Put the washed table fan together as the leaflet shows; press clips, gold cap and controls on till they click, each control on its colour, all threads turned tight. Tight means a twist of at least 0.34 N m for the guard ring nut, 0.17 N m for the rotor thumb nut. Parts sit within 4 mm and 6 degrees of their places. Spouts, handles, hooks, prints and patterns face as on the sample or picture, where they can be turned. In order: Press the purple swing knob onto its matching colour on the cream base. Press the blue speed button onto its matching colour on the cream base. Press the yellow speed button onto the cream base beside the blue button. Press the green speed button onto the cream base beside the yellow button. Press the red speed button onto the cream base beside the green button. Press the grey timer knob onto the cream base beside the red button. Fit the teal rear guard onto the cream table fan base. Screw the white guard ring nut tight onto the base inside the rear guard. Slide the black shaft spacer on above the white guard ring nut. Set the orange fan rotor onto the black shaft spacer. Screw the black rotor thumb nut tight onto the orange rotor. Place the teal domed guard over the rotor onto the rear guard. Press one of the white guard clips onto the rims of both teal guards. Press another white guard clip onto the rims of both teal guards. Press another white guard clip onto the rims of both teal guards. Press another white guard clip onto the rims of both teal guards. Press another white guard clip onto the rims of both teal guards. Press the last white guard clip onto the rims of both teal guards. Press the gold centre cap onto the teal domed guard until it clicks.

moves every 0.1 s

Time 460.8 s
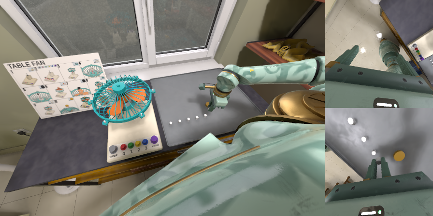C555 R564620335500600501509499600013e621535300 L382544222500600500564500577110e404491153 E466555

R452469501499494500500
R452469501499494500500
R452469501500494501500
R452470501500494501500
R452470501500494500500e467500536
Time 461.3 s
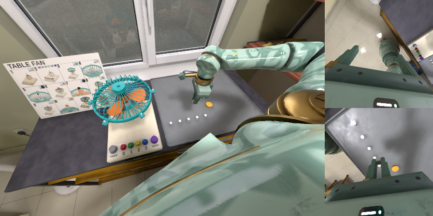C555 R539604336500600500498500600013e610538317 L382544222500600500564500577110e404491153 E466555

R452469502500494500500e462494536
R452469502500494500500e461493533
R453470501500494500500e458492530
R453470500500495501500
R453469501500495501500
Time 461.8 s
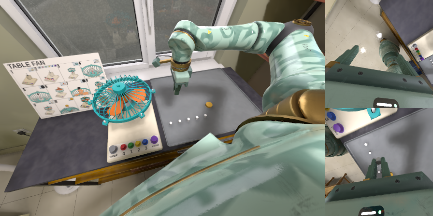C555 R514588337500600500488500599013e589535333 L382544222500600500564500577110e404491153 E466555

R452470501500494501500
R452472501500494500500
R458479501500494500500
R465487501500495500500
R478495501500497501500
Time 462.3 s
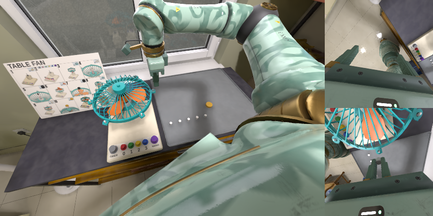C555 R493577337501600500478500598013e566528341 L382545222500600500564500577110e404491153 E466555

R489500500
R497501500500499501500
hold
hold
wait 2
R500504500
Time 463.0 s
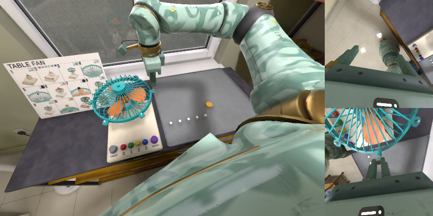C555 R491578337500600500477500597013e563528342 L382544222500600500564500577110e404491153 E466555

R500508500
R500513500
R500515500
R500514500
R500512500
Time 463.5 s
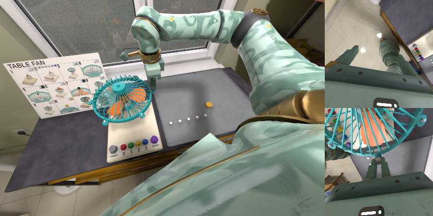C555 R491584338500600500477500597013e563531342 L382544222500600500564500577110e404491153 E466555

R501511499
R501511499
R501511499
R500515500
R500517500
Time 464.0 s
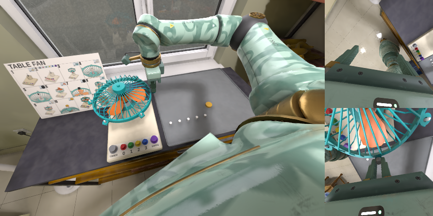C555 R491587338499600501477499597013e563533343 L381545223500600500564500577110e404492154 E466555

R501518500
R501519500
hold
hold
R501508500
R500499500
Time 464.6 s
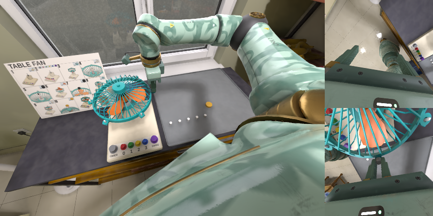C555 R491586338500600500477500597013e563533342 L382545222500600500564500577110e404491154 E466555

R500497500
hold
hold
hold
hold
R500497500500500500510
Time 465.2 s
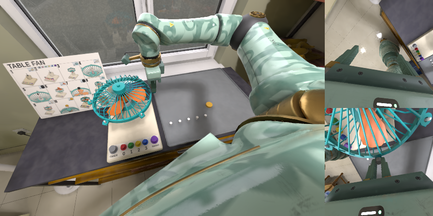C555 R491586337500600500477500597013e563533342 L382544222500600500564500577110e404491153 E466555

hold
hold
R501500499
hold
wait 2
R502493500500501500500
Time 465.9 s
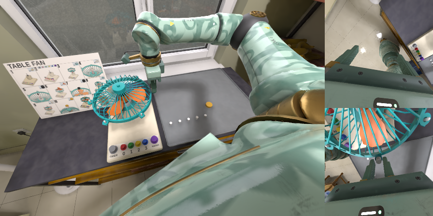C555 R491586337500600500477500597023e563532342 L382544222500600500564500577110e404491153 E466555

R506487500500502500500
R516487498500504500500
R528494497500506500506
R538507497500508500500
R545521497500509500500
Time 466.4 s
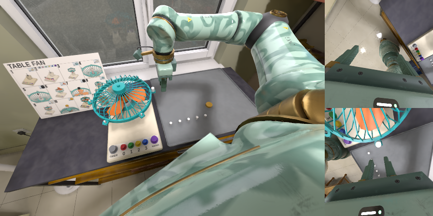C555 R504584337499600500487500599029e574531339 L382544222500600500564500577110e404491153 E466555

R548530496500509500500
R548532496500509499500
R548532496500510499500
R547531496500510500500
R548531496500510500500
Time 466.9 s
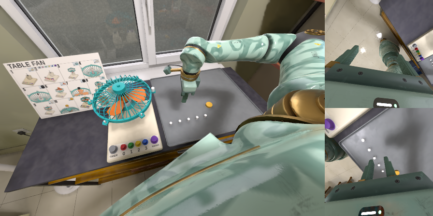C555 R529601335499600500504500600029e598538328 L382544222500600500564500577110e404491153 E466555

R548532496500509499500
R548532496500509499500
R548532495500509500500
R547531496500509500500
R545529496500509500500
